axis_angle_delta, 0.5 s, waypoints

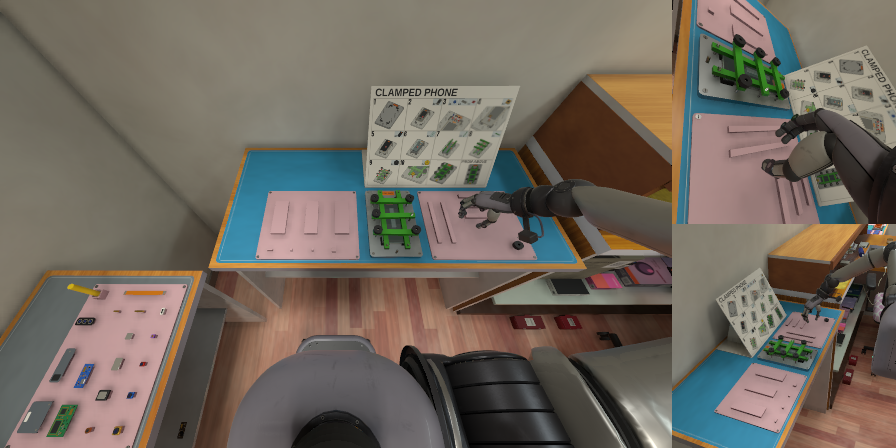R 437 -363 96, 0 0 -100, 76 66 0, 34, tips 12 16 105, 20 63 105, 5 63 105, -9 34 55. Base. Head 0 59. Camera 118 -3 602, 52 0 -86, 0 -100 0

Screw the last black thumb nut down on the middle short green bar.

position: -3.1 -15.7 -1.7; rotation: -0.15 0.04 -0.99 0.9; gripper: 3.4; thumb: 0.0 0.1 0.0; index: 0.0 0.0 0.0; middle: 0.0 -0.1 0.0; ring: 0.0 0.0 0.0
base: 0.0 0.0 0.0
